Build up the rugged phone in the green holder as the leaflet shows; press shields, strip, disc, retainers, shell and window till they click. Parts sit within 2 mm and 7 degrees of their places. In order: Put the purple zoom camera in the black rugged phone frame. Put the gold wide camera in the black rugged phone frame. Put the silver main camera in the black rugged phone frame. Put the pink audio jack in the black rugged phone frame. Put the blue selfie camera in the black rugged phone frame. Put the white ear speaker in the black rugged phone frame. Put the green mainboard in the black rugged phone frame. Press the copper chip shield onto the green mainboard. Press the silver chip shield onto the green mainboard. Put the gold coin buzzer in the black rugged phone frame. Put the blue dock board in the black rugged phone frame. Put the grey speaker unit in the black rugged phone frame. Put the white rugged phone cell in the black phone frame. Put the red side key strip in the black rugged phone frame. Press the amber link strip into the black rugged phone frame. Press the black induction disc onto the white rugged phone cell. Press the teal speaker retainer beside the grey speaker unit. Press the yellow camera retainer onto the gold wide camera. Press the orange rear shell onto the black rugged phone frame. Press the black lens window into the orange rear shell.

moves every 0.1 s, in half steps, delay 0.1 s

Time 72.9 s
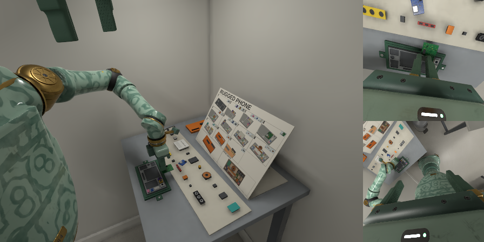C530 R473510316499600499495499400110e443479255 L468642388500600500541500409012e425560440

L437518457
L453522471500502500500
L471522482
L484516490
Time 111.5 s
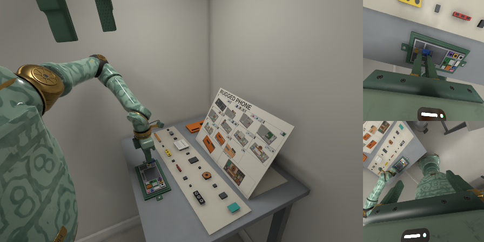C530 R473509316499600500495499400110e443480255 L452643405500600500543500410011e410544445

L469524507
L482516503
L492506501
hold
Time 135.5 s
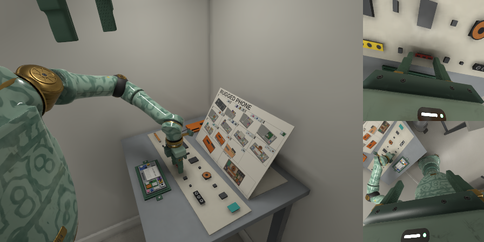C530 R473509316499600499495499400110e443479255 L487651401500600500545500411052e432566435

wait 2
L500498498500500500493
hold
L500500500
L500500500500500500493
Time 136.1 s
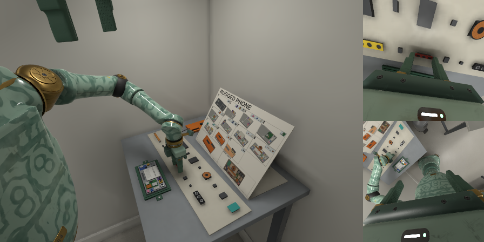C530 R473509316499600499495499400110e443479255 L487651401500600500545500411045e432566435

hold
hold
L498496500
L498488500500500500493
L494478499500500500504
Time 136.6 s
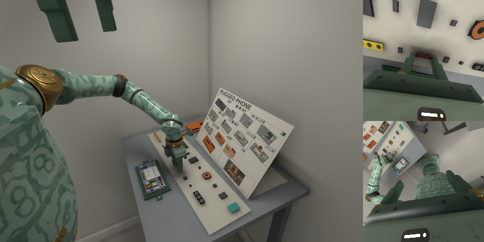C530 R473510316499600499495499400110e443479255 L487651401500600500545500411043e431565436

L485470496
L468466493
L447468488
L428472483500502500500
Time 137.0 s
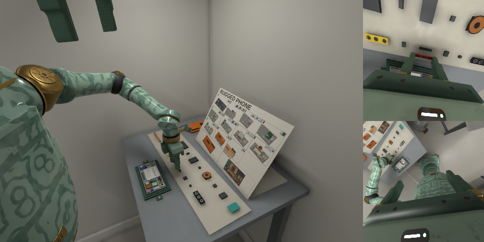C530 R473510316499600499495499400110e443479255 L482644400500600500545500411043e427560439

L414478481498504500500
L408492480498504500500
L407506478500504502500
L420516478500504502500
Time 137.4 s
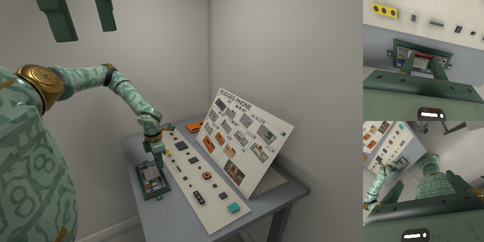C530 R473509316499600500495499400110e443480255 L463641395501600500542500409043e418554443

L434522480
L455524485498502500500
L472524492
L485518496
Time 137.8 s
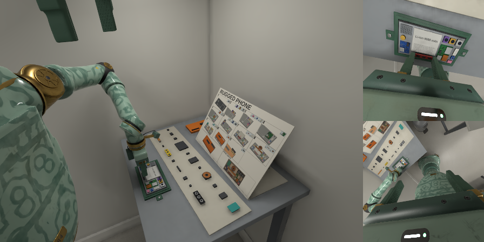C530 R473509316499600499495499400110e443480255 L451646392500600500540500408043e416554443

hold
hold
hold
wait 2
L502500498
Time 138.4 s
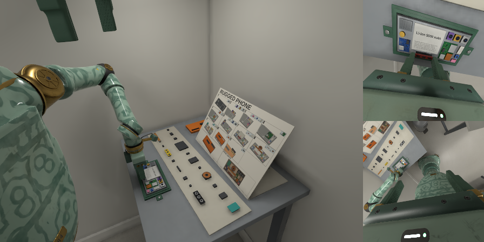C530 R473509316499600499495499400110e443479255 L450648392500600500540500408043e416555443

hold
hold
hold
L498506502
L498514502
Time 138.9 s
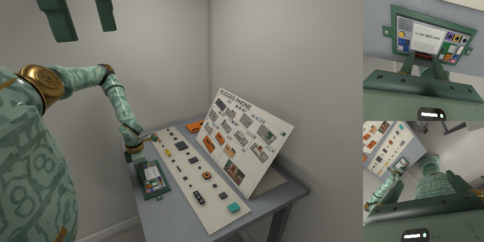C530 R473509316499600499495499400110e443479255 L450648391500600500540500408043e416555443

L498514500
L498512498
L500510500
L500508500
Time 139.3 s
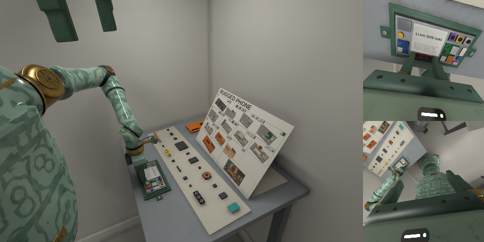C530 R473509316499600499495499400110e443479255 L449651391500600500540500408043e417557442

hold
hold
hold
L500502500500500500510
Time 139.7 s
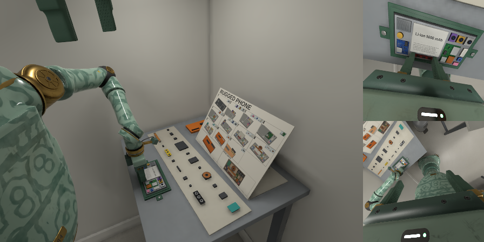C530 R473510316499600500495499400110e443479255 L450651392500600500540500408043e417557442

L500500500500500500505
hold
L500498500
L500490500
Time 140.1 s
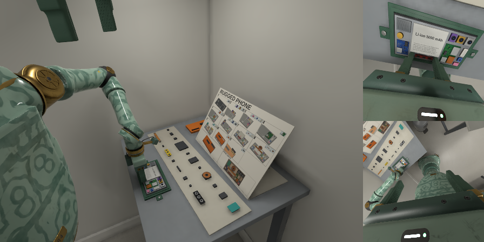C530 R473510316499600499495499400110e443480255 L450652392500600500540500408048e417557442

L500482500
L502474510
L503468522
L506466540
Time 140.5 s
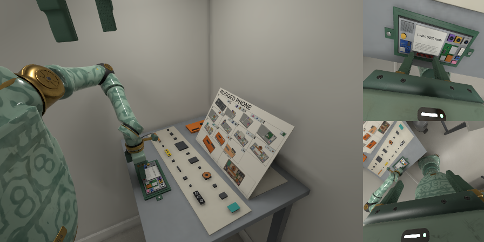C530 R473509316499600499495499400110e443479255 L450646394500600500540500408048e415552444

L509466559
L512472577500498500500
L512480587500496500500
L511486593e470462501
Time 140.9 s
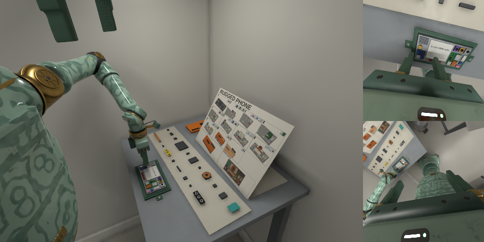C530 R473509316499600500495499400110e443479255 L452640410500600500542500409048e408540445

L509492596500498500500
L507498594500496500500
L507500594
L507502596500498500500
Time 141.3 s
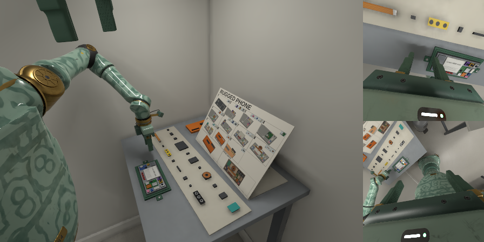C530 R473509316499600500495499400110e443480255 L454639431500600500544500410048e403535445

L507502596500498500500
L509502596
L508504590
L506504578
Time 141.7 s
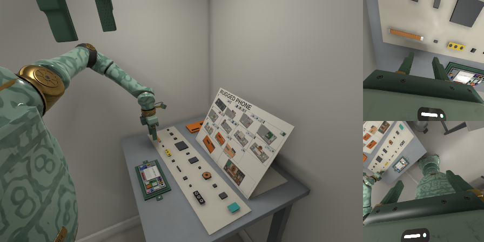C530 R473509316499600500495500400110e443480255 L456639452500600499544499410048e404535445

L506504564
L505506546
L502506528
L500502514
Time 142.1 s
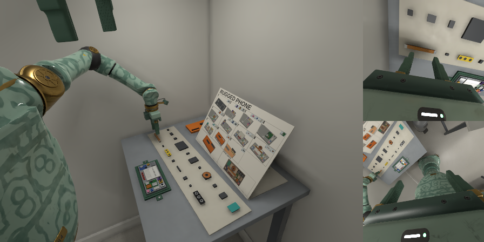C530 R473509316499600500495499400110e443480255 L457641463500600499544499410048e406538445

L499500504
hold
hold
L500516502500498500540
L503532506500498500540
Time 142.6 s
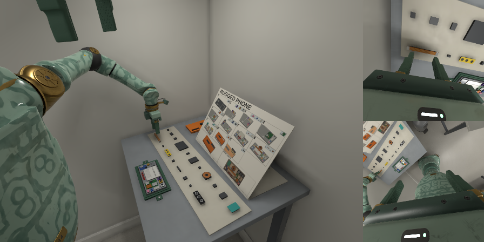C530 R473509316499600500495499400110e443480255 L457642464500600500545500411057e407539445

L503534506500500500540
L500530502500500500521
L500524500
L500518498
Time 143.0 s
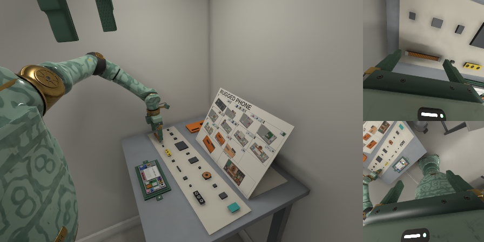C530 R473509316499600499495499400110e443480255 L458649465500600500545500411108e410544445

L500512500
L500508500
hold
hold
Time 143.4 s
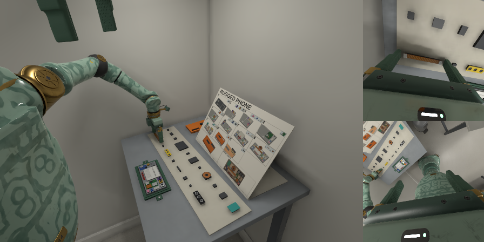C530 R473509316499600499495499400110e443480255 L458651465500600500545500411108e411546445

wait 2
L500500500500500500493
hold
L498498498500500500493
hold
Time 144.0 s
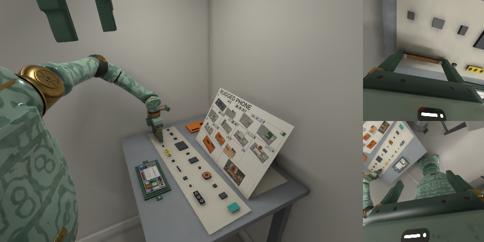C530 R473510316499600499495499400110e443480255 L458651465500600500545500411098e411545445

hold
L500492500
L500482500500500500493
L501472494500500500504
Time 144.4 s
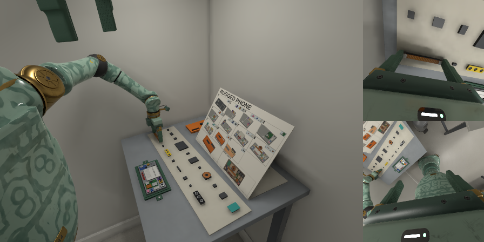C530 R473510316499600499495499400110e443480255 L458650465500600500545500411098e410544445

L499464482
L498462462
L498468439
L500476421500500500500
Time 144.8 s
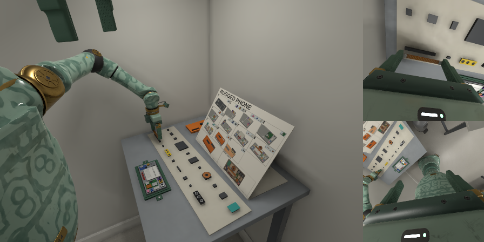C530 R473509316499600499495499400110e443480255 L458643459500600500545500411098e406538445

L498482409
L495490406500502500500
L497496405e498508500
L497500405498504500500
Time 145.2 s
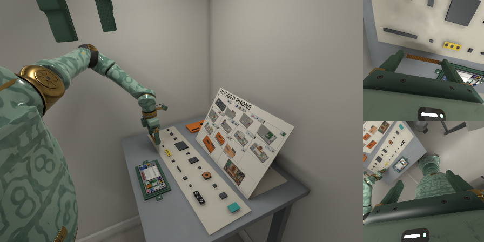C530 R473509316499600499495499400110e443480255 L457640439500600501544501410098e405536445

L497502405498504500500
L497504403500504500500
L497506403500504500500
L499510405498504500500
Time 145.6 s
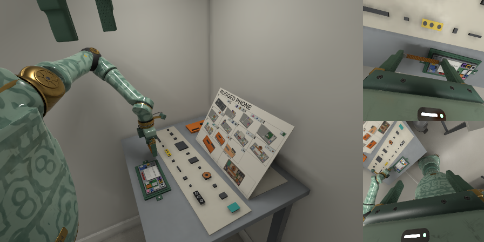C530 R473509316499600499495499400110e443480256 L457641418500600501542500409098e409542445

L498514409
L498516423500502500500
L498516439
L499514458
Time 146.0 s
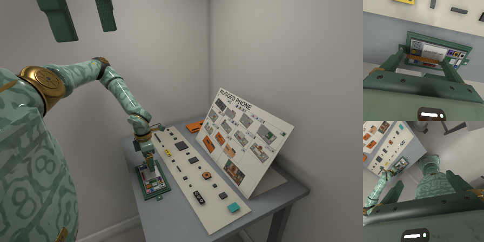C530 R473510316499600499495499400110e443480256 L457644399500600500540500408098e416552444

L498514474
L498508488
L499502496
hold
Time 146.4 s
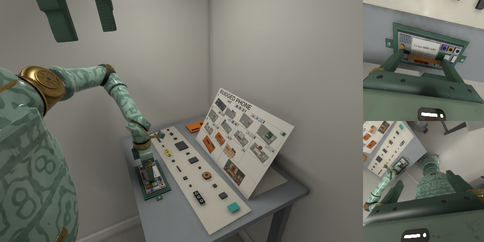C530 R473509316499600499495499400110e443480256 L457647394500600500540500408098e418555443

hold
L500508500500500500490
L500516502e508502497
L500514502
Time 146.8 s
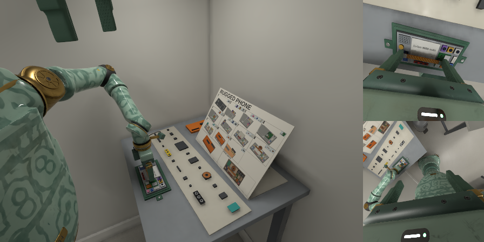C530 R473509316499600499495499400110e443480255 L457649394500600500540500408098e418556442

L502510500
L500510498
L500508500
L498508500
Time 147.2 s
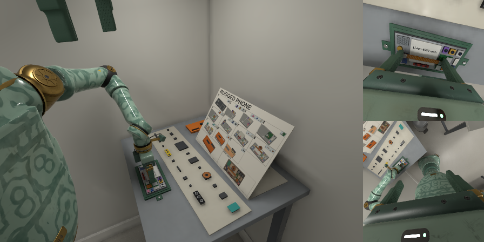C530 R473509316499600500495499400110e443480255 L457650394500600500540500408098e419557442

L498512500
hold
hold
L500504500500500500510
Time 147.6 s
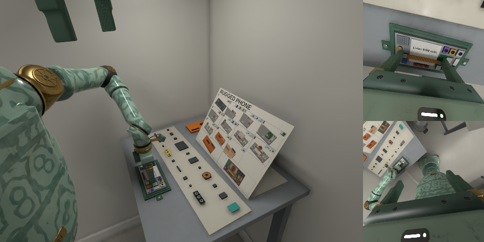C530 R472509316499600500495500400110e443480255 L457651394500600500540500408098e419557442

L500500500500500500505
L500500500
L498498500
L498492500
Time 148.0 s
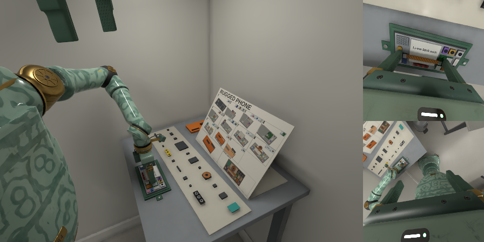C530 R473510316499600499495499400110e443480255 L457650394500600500540500408103e419557442

L502484500
L512476498
L525472494
L543470491
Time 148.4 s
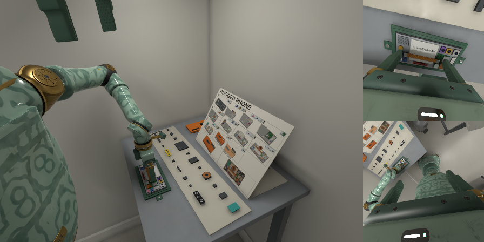C530 R473509316499600499495499400110e443480255 L459646394500600500540500408103e419556442

L563472490500498500500
L577482490
L587490488500498500500
L591498490
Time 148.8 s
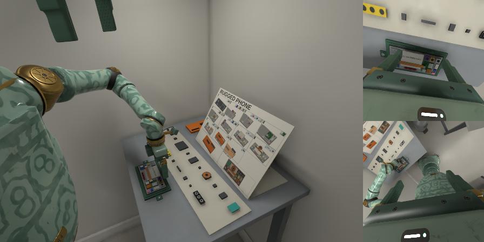C530 R473509316499600499495499400110e443480255 L476641391499600500541500409103e428561438

L594502493502496498500
L594502495
L593500497500498500500
L593498497500498500500
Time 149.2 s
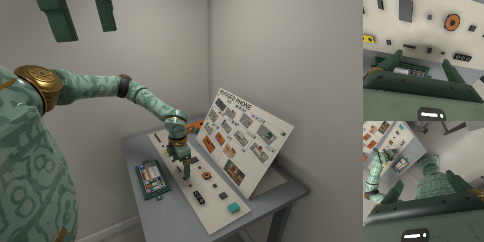C530 R473509316499600499495499400110e443480255 L497642390499600500543500410103e441567430

L591496498502498498500
L579496498502498498500
L561496498
L544498499
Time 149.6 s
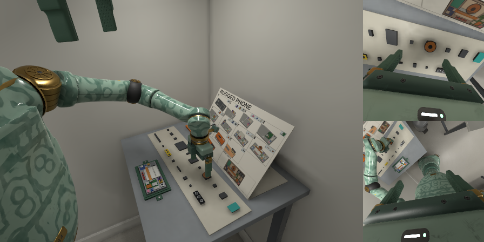C530 R473510316499600499495499400110e443480255 L514641390499600500544500410103e452569421

L528502500502498498500
L514502500
hold
hold
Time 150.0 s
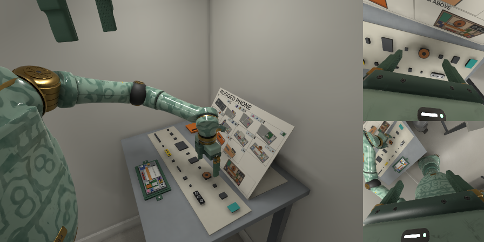C530 R473510316499600499495499400110e443480255 L518641390500600500545500411103e454569418

hold
hold
L495516497500500500460
L493532493500500500460
L495534493500500500460
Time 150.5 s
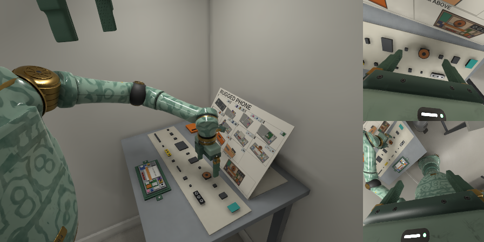C530 R473509316499600499495499400110e443480255 L517644389500600500545500411088e454571418

L497528496500500500472
L498524498
L498520498
L498512498
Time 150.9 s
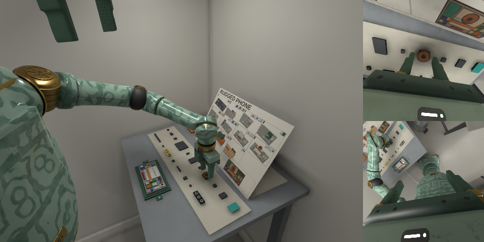C530 R473509316499600499495499400110e443480255 L517650388500600500545500411045e454574416

L498508500
hold
L500500500
hold
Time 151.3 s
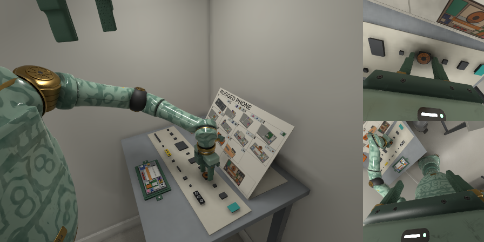C530 R473509316499600499495499400110e443480255 L517652388500600500545500411045e454574415

hold
L500498500500500500493
hold
hold
L498500500500500500493
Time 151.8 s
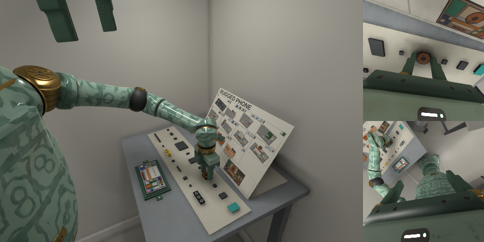C530 R473510316499600499495499400110e443480255 L517652388500600500545500411038e454574415

hold
L498500500500500500493
L500498500
L500492500
L498482500
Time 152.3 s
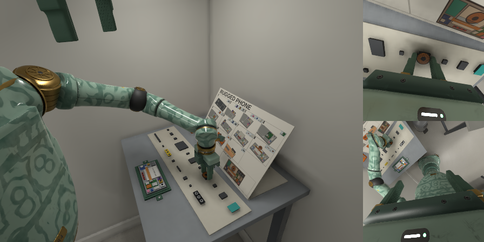C530 R473510316499600499495499400110e443480255 L517651388500600500545500411035e454574416

L492472501
L484464503
L465460508500502500500
L445460511
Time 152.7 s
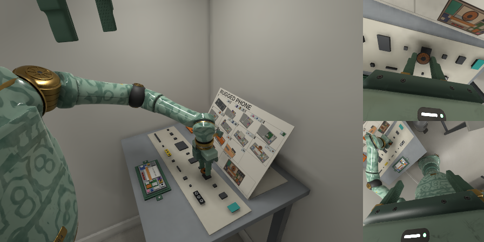C530 R473510316499600500495499400110e443480255 L513644389500600501545500410035e451570421

L430466515498504500500
L418476517
L409486514498504502500
L407496513
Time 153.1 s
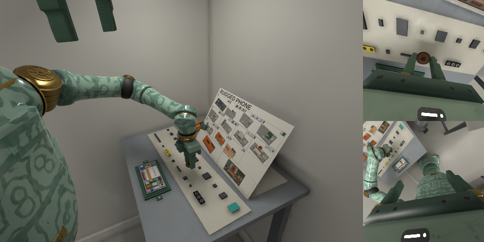C530 R473510316499600500495499400110e443480255 L496639393501600500542500409035e438564433

L409504510500504502500
L409510510
L409516510
L412520508
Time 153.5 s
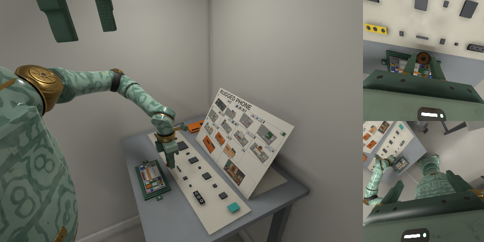C530 R473510316499600500495500400110e443480255 L476641395500600500540500409035e426559440

L424520506498502500500
L444520505
L462520502
L478516501
